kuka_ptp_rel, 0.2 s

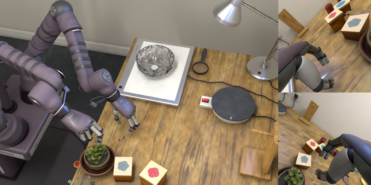R joints -96 38 -108 105 28 34 -15, 556 -245 246, 21 -3 -98, 97 -12 21, 36, tips 14 17 139, 24 68 140, 6 67 140, -9 32 70, -22 31 62. L joints -11 29 24 111 -75 35 68, 609 -41 67, 0 0 -100, -96 29 0, 44, tips 15 -13 139, 23 -71 141, 6 -72 141, -9 -33 70, -22 -31 62. Torso joints 410. Camera 1012 -958 1428, -22 62 -76, 96 28 -5

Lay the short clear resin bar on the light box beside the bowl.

R: GRIP(35.6)
L: PTP_REL {A1 0.50, A2 0.10, A3 0.60, A4 0.01, A5 -0.31, A6 0.25, A7 0.14}
L: GRIP(44.3)
